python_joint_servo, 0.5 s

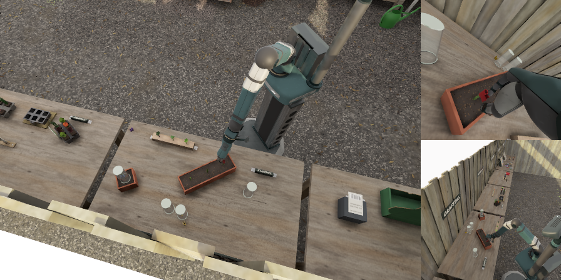R joints -28 50 108 -15 0, 556 276 120, 0 0 -100, 89 46 0, 11, tips 15 28 124, 16 65 126, 6 44 74. Torso joints 818. Base. Camera 882 704 1376, -22 -40 -89, -89 45 2
arm.servo_j([-0.481, 0.871, 1.879, -0.257, 0.000])
arm.gripper.move(0.011)
arm.move_thumb(0.015, 0.028, 0.124)
arm.move_index(0.016, 0.065, 0.126)
arm.move_middle(0.006, 0.044, 0.074)
torso.move(0.818)
base.move(0.000, 0.000, 0.000)

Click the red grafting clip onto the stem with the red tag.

arm.servo_j([-0.482, 0.840, 1.889, -0.235, 0.004])
